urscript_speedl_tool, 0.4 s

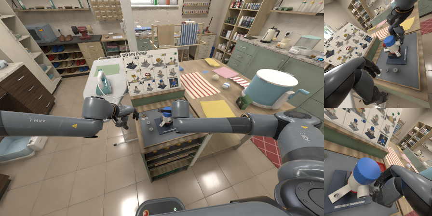R 91 515 413, 0 100 0, 31 0 95, 16, tips 17 30 123, 25 64 124, 6 62 124, -13 40 62. L -162 457 344, 0 100 0, -47 0 -88, 54, tips 17 -12 124, 27 -82 125, 6 -82 125, -13 -40 66. Base. Head -6 46. Camera 619, 0 71 70, 100 0 0

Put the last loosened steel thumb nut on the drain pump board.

speedl(in_tool([-0.001, 0.001, -0.011, 0.01, -0.01, -0.94]), a=5) # right
rq_move(252) # right
set_thumb([0.002, 0.010, -0.003]) # right
set_index([-0.003, -0.006, -0.001]) # right
set_middle([0.000, -0.003, -0.002]) # right
set_ring([0.000, 0.003, -0.011]) # right
speedl(in_tool([0.000, 0.000, 0.000, 0.00, 0.00, 0.00]), a=5) # left
rq_move(111) # left
set_thumb([0.000, 0.000, 0.000]) # left
set_index([0.000, 0.000, 0.000]) # left
set_middle([0.000, 0.000, 0.000]) # left
set_ring([0.000, 0.000, 0.000]) # left
set_base([0.000, 0.000, 0.000])
set_head([0.00, 0.00])
